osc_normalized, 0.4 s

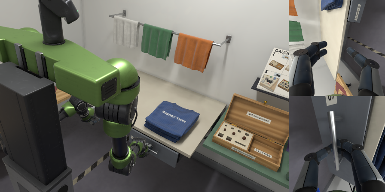R 604 -122 715, 87 -3 -50, 50 -2 87, 0, tips 0 -9 142, 12 -2 143, -12 -2 142. L 410 158 1001, 86 -3 -50, -50 2 -87, 50, tips 0 34 145, 12 -33 147, -12 -33 146. Base. Camera -410 -595 1854, 74 41 -53, 52 -85 8

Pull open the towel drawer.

[-0.137, 0.006, 0.003, 0.000, 0.000, 0.000, 1.00, 0.000, 0.000, 0.000, 0.000, -0.007, -0.004, 0.000, 0.000, 0.000, 0.000, 0.000, 0.000, 0.000, 0.000, 0.000, 0.20, 0.000, 0.000, 0.000, 0.000, 0.000, 0.000, 0.000, 0.000, 0.000, 0.000, 0.000, 0.000]
